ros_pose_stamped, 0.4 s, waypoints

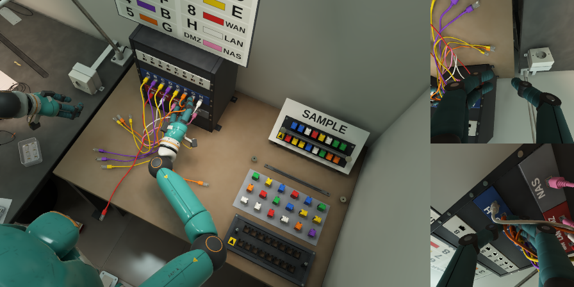R 682 -68 203, 99 14 7, -1 53 -85, 10, tips 0 -3 144, 12 14 143, -12 33 146. L 501 254 197, 62 -11 -77, 19 98 1, 31, tips 0 24 145, 12 -23 147, -12 -23 147. Base. Camera 162 -394 1171, 40 17 -90, 46 -89 3
right_pose: {position: {x: 0.6820, y: -0.0677, z: 0.2032}, orientation: {x: -0.370, y: 0.573, z: -0.310, w: 0.663}}
right_gripper: {position: 0.0099}
right_thumb: {thumb_x: 0.0000, thumb_y: -0.0035, thumb_z: 0.1443}
right_index: {index_x: 0.0115, index_y: 0.0143, index_z: 0.1433}
right_middle: {middle_x: -0.0115, middle_y: 0.0327, middle_z: 0.1462}
left_pose: {position: {x: 0.5009, y: 0.2537, z: 0.1972}, orientation: {x: 0.090, y: 0.938, z: -0.027, w: 0.335}}
left_gripper: {position: 0.0306}
left_thumb: {thumb_x: 0.0000, thumb_y: 0.0244, thumb_z: 0.1454}
left_index: {index_x: 0.0115, index_y: -0.0232, index_z: 0.1466}
left_middle: {middle_x: -0.0115, middle_y: -0.0234, middle_z: 0.1468}
base: {forward: 0.0000, left: 0.0000, turn_left: 0.000}

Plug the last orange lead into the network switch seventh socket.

right_pose: {position: {x: 0.6952, y: -0.0706, z: 0.2047}, orientation: {x: -0.367, y: 0.572, z: -0.313, w: 0.664}}
right_gripper: {position: 0.0000}
right_thumb: {thumb_x: 0.0000, thumb_y: 0.0140, thumb_z: 0.1342}
right_index: {index_x: 0.0115, index_y: -0.0117, index_z: 0.1307}
right_middle: {middle_x: -0.0115, middle_y: 0.0324, middle_z: 0.1462}
left_pose: {position: {x: 0.5024, y: 0.2537, z: 0.1963}, orientation: {x: 0.090, y: 0.938, z: -0.027, w: 0.334}}
left_gripper: {position: 0.0309}
left_thumb: {thumb_x: 0.0000, thumb_y: 0.0247, thumb_z: 0.1452}
left_index: {index_x: 0.0115, index_y: -0.0232, index_z: 0.1465}
left_middle: {middle_x: -0.0115, middle_y: -0.0235, middle_z: 0.1467}
base: {forward: 0.0001, left: 0.0000, turn_left: 0.000}
